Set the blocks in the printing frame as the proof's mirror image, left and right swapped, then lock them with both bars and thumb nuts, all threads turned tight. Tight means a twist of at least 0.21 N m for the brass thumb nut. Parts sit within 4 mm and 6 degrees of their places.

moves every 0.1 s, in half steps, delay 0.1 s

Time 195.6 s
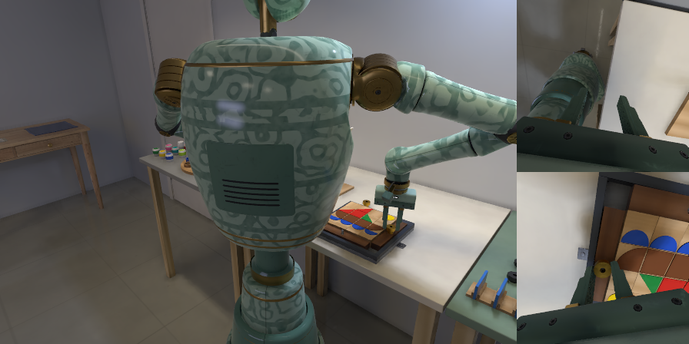C523 R598645476499600500419499558028e640552431 L492639521500600500578500563049e422569535

R501500502500414500490
hold
hold
hold
R501500497502512499490
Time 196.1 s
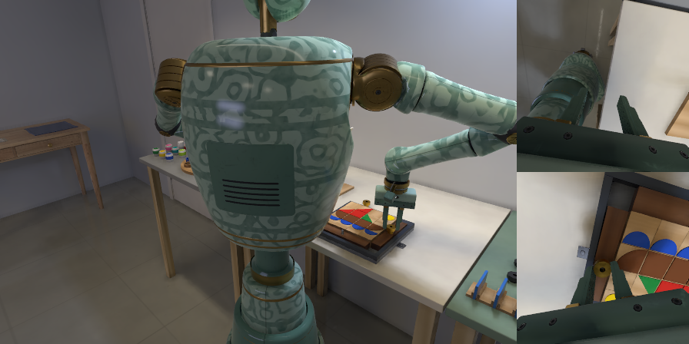C523 R598645477499600500406499533025e640552431 L492639521500600500578500563049e423569535

R503500497501522497500
R503500497499518498500
hold
hold
hold
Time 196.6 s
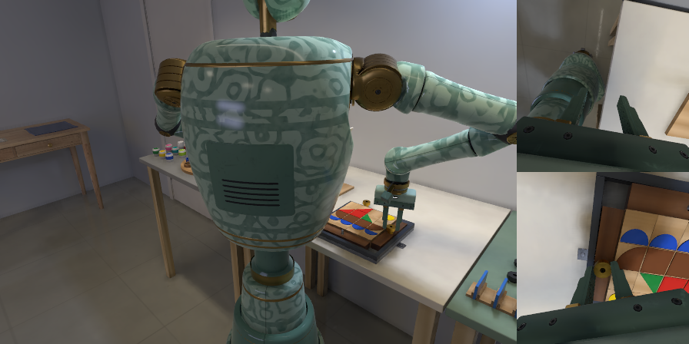C523 R598645476500600500409500542026e640552431 L492639521500600500578500563049e422569535

hold
R500500500500500500500
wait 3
R500500500500500500516
hold
hold
R499498498
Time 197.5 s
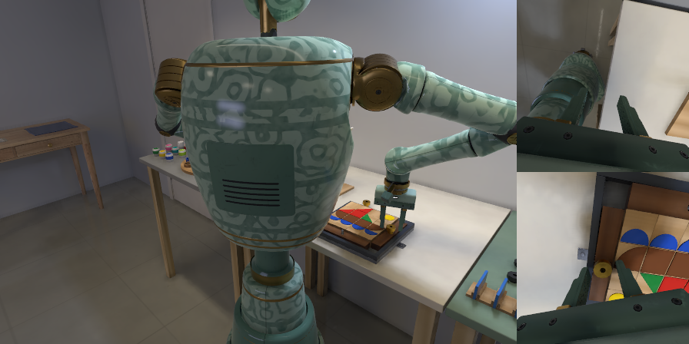C523 R598645476500600500409500541042e640552431 L492639521500600500578500563049e423569535

R499490498500502500500
R502466499499504498500
R502456504499498498500
R502474514500484500503
R500494533500468500500
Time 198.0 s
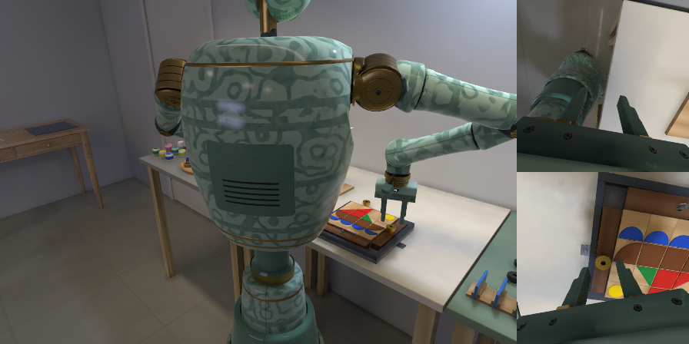C523 R598638478500600500408500538045e641548431 L492639521500600500578500563049e422569535

R498502554500446500500
R497504570500430500500
R498504578500424500500
R497504579500422500500
R497504579500420500500
